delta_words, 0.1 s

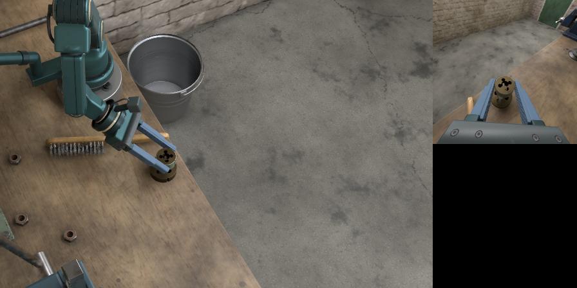R 24 1205 687, 77 61 -20, -25 0 -97, 41. Camera 1276, 9 85 51, 99 -11 0

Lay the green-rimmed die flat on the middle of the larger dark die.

R left 1 down 2 away 1 tipaway 0 close 10
